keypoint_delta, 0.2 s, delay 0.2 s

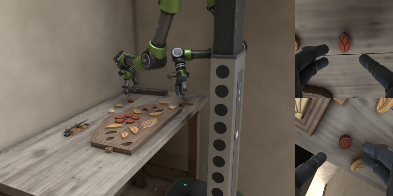R 186 488 1651, 0 100 0, -22 0 97, 55, tips 0 -37 145, 12 36 147, -12 35 147. L -124 499 1785, 0 100 0, 57 0 82, 48, tips 0 33 145, 12 -32 146, -12 -32 146. Base. Camera 560, -1 29 96, 100 3 0

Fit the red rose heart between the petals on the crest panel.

R500500500500500496498500505t500500500i500501500m500500500 L498551503487500485514501517t500488499i500510500m500510500 B500500500
